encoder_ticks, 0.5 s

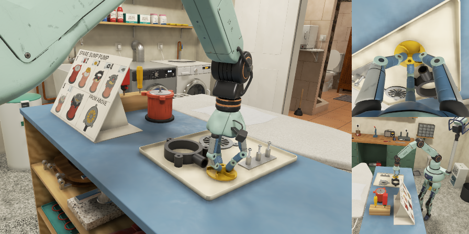R joints 25 45 84 3 46 -106, 520 -251 34, 0 0 -100, 19 98 0, 16, tips 0 -16 146, 12 7 145, -16 10 146. Torso joints 312. Base. Camera -116 -209 358, 94 12 -31, 14 -99 4
2336,2560,3004,2078,2576,839,16,0,-16,146,12,7,145,-16,10,146,312,0,0,2048

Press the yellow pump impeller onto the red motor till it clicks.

2319,2464,2994,2088,2667,801,1,0,-10,143,7,4,143,-10,5,143,312,0,0,2048
